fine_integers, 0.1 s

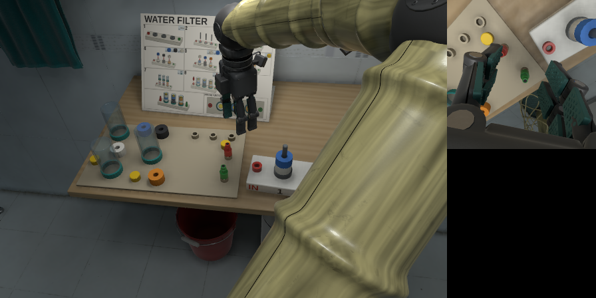R 754 -97 174, 0 0 -100, -68 -74 0, 58. Base. Camera 159 -322 722, 63 29 -72, 36 -93 -6
75387,-9679,17444,29236,-11373,-30,5790,0,0,0

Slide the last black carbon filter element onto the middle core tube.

76046,-4688,16607,28969,-12154,-59,5792,14,1,0
